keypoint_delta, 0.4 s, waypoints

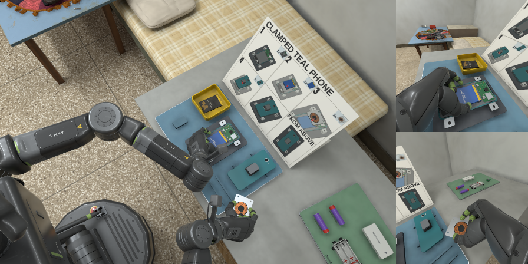R 145 913 115, 24 77 59, 92 0 -38, 25, tips 15 17 125, 15 69 126, 7 44 66, -10 42 59, -21 41 53. L 62 971 353, 52 78 34, 55 0 -84, 33, tips 15 -14 124, 15 -80 125, 6 -44 74, -10 -40 66, -21 -39 60. Base. Camera 1013, 1 93 37, 100 -1 0

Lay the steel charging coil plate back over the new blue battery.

R486503537527501492497500498t500507499i501493498m500500500r500500500l500500500 L457468547507498474516498490t500500500i499499500m500500500r500500500l500500499 B500500500
